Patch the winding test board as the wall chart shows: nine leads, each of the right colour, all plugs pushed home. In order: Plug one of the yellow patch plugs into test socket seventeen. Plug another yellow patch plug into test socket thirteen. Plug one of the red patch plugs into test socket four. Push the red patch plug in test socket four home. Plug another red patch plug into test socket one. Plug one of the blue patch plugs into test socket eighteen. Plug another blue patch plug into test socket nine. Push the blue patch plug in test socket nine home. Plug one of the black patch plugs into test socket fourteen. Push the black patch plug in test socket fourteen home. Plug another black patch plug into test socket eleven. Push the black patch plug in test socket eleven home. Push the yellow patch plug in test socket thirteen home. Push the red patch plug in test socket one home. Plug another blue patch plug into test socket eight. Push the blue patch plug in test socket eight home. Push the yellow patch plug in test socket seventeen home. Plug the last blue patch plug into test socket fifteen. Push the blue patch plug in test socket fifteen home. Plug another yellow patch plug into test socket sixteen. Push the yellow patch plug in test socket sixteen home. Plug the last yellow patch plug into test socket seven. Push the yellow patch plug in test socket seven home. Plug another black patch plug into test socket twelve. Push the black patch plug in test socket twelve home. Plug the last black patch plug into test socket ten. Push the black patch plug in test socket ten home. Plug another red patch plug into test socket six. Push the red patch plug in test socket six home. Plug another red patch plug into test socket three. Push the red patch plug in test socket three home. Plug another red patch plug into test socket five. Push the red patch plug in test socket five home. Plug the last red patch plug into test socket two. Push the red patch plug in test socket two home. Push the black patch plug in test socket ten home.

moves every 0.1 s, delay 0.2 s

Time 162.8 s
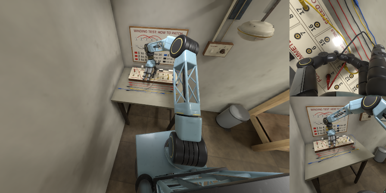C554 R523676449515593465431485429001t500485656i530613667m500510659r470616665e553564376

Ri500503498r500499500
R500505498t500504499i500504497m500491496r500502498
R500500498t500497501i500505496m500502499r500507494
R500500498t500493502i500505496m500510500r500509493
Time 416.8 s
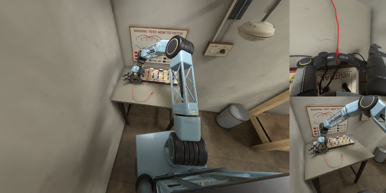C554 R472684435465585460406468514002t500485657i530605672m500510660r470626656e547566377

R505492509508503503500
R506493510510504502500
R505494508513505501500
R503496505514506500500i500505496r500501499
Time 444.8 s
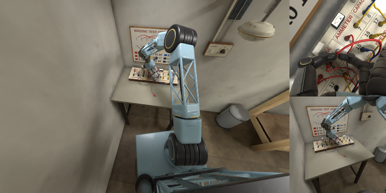C554 R524677465537592516540500408003t500485659i530627655m500511661r470618662e542549367

hold
hold
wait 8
R506498498498498500500
R503492498497502500500
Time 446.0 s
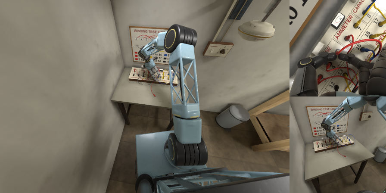C554 R524677465537592516540500408003t500485659i530627655m500511661r470618662e542549367

R500488498497505500500
R497487498496507500500
R493487497496511502500
R490486496496515504500
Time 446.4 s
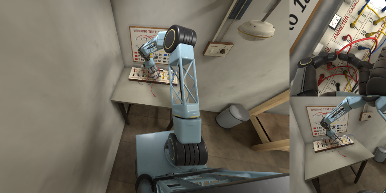C554 R524672464538592507529496404003t500485659i530627655m500511661r470624657e541550368

R487484495496518506500
R486483494496519507500
R487484493497520507500
R486485491498521507500
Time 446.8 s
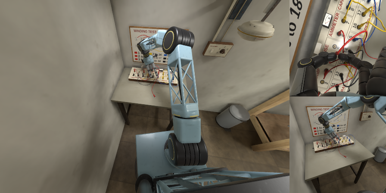C554 R518665462530595493504492400003t500485659i530627655m500511661r470625656e540552369

R483488488501522508500
R480491484504523508500
R477492480506523508500
R476493479507522508500
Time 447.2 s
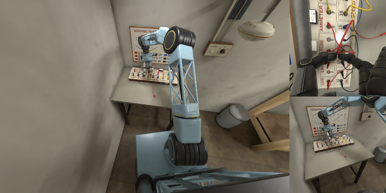C554 R512660457518598487476492403003t500485659i530627655m500511661r470625656e542548366

R477493479507521507500
R478493480507520507500
R482495484506517505500
R488496488504512503500
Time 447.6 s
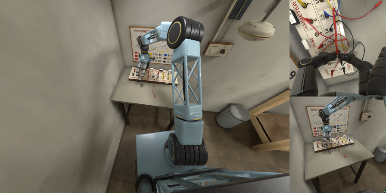C554 R501657449505600494446498416003t500485659i530627655m500511661r470625656e542536357

R494498494502506502500
hold
hold
hold
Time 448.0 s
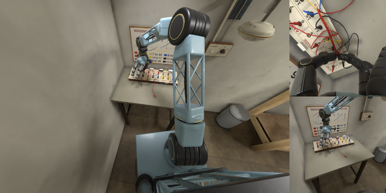C554 R497656445501600500434500425003t500485659i530627655m500511661r470625656e542532353

Rr500495505
R500500500r500488510
Rr500488510
Rr500487509
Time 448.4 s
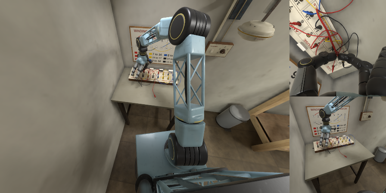C554 R497656445500600499434500425003t500485659i530627655m500511661r470621660e542532353

Rr500488508
Rr500490506
Rr500491505
hold
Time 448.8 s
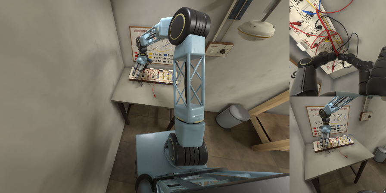C554 R497656445500600499434500425003t500485659i530627655m500511661r470606671e542532353

Rr500495502
hold
hold
Rr500514492
Rr500514492
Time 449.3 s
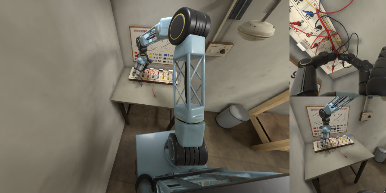C554 R497656445500600499434500425003t500485659i530627655m500511661r470598674e542532353

Rr500513492
Rr500513491
Rr500512491
Rr500511491
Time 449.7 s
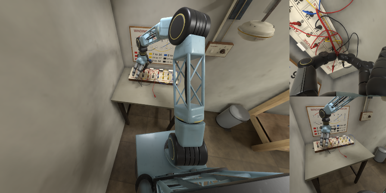C554 R497656445500600499434500425003t500485659i530627655m500511661r470617663e542532353

Rr500507494
hold
hold
R503499500498495500500
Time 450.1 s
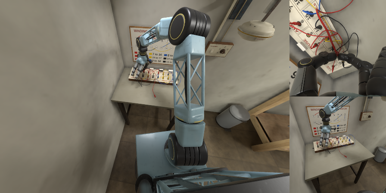C554 R497656445500600499434500425003t500485659i530627655m500511661r470626655e542532353

R506499501496489500500
R510499503493482499500
R513498503490477498500
R514498504489474497500
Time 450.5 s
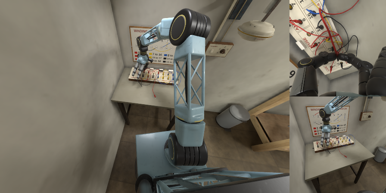C554 R499656445501600494447495415003t500485659i530627655m500511661r470626655e544535356

R515497504489472496500
R515497504490471494500
R515497504490471493500
R515497503491471492500
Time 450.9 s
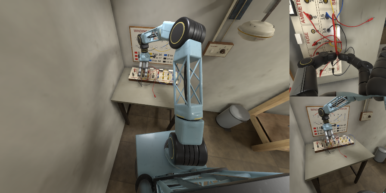C554 R506654446512597481485482403003t500485659i530627655m500511661r470626655e545543363

R515498504492472491500
R515500507496475489500
R515504511502479488500
R515509516512484489500
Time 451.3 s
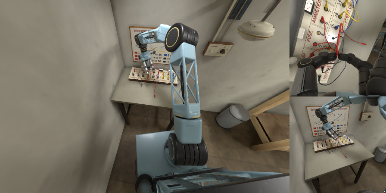C554 R513653449532592479523471407003t500485659i530627655m500511661r470626655e541549367

R514514519519487491500
R510520519521486496500
R507525517520484500500
R504524512515487503500
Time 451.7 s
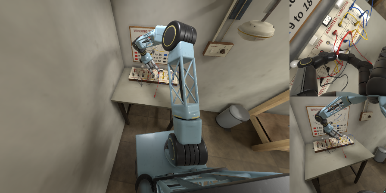C554 R519660457545589508541487409003t500485659i530627655m500511661r470626655e539543363

R501519507510492504500
R500511504506496503500
hold
hold
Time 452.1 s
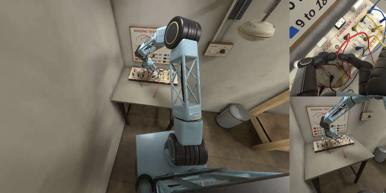C554 R520668461539588528553503415003t500485659i530627655m500511661r470626655e540540360

hold
hold
hold
hold
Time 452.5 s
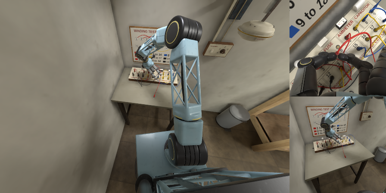C554 R520668461539588528553504415003t500485659i530627655m500511661r470626655e540539360

R507503504
R513506507
R513512507
R508516505500500499500
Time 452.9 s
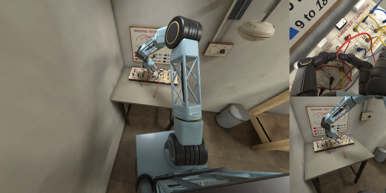C554 R524670463539588528553504415003t500485659i530627655m500511661r470626655e541540361

R503516503
R501513501
R501509500
R500507500
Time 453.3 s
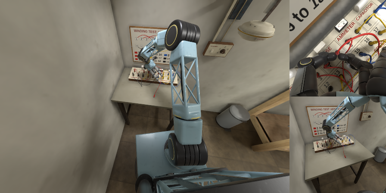C554 R525676464540587528553503415003t500485659i530627655m500511661r470626655e541544364

R500504500
hold
hold
hold
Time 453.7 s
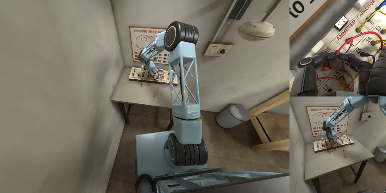C554 R525677464540587528553503415003t500485659i530627655m500511661r470626655e540545364

hold
R500504500
R500507500
hold
hold
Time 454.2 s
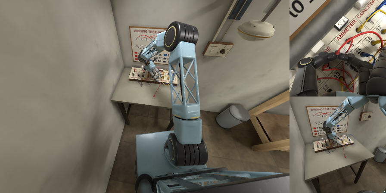C554 R525678464540587528553503415003t500485659i530627655m500511661r470626655e540546365

hold
R500501500t500499498i500498502m500503499r500498502
Rt500495498m500508499
R500500500t500493498m500511499r500500499
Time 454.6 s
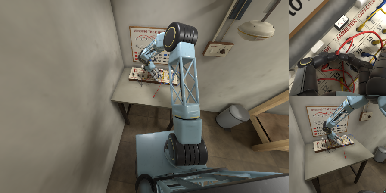C554 R525679464540587528553503415004t500485658i530626656m500511660r470626656e540546365

Rm500508500
Rt500497501m500503501r500500499
Rm500499501r500501499
R501499501498501501500
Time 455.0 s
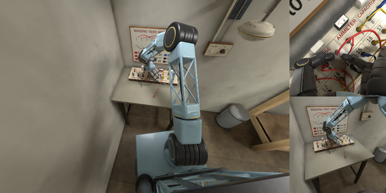C554 R525679464540588527553503415018t500479658i530625657m500520660r470624658e540546365

R502497501495503501500t500501500
R503495502493503501500r500503497
R501495501492503501500
R501495501492504501500
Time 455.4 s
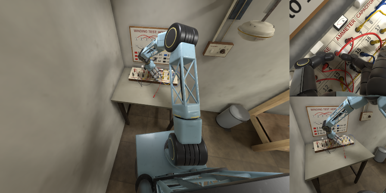C554 R526677464540590519550496413016t500479658i530625657m500519660r470623659e542548367

R502495502492504501500
R502496502492503501500
R502496501493503501500
R501498500495502501500
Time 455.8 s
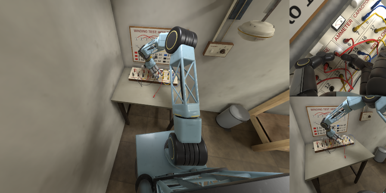C554 R526675465539592508546488412016t500479658i530625657m500518660r470623659e544553370

hold
hold
hold
Rt500503500m500496500r500502498
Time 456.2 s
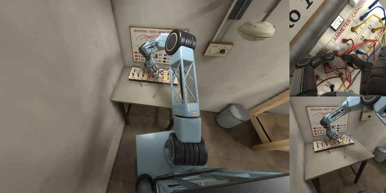C554 R526675465538592503544484412016t500479658i530625657m500518660r470623659e545555371

Rt500505500m500495500
Rm500495500
Rt500504500m500495500
Rt500504500m500495500
Rt500499500m500495500
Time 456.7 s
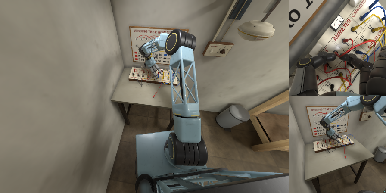C554 R526675465538592503544484412006t500484658i530625657m500512660r470622660e545555371

Rt500502498m500495497
Rt500508495i500496503m500486492r500499500
Rt500514491i500493506m500480486r500496503
Rt500516491i500492506m500478485r500493505
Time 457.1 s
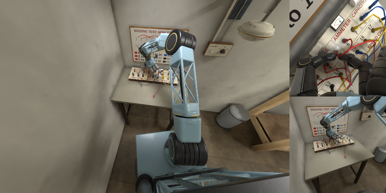C554 R526675465538592503544484412003t500484658i530624658m500510660r470621661e545555371

Ri500492506r500494504
Ri500492506r500497502
R501501499t500516490i500492505m500478485r500499500
R501504499i500492505
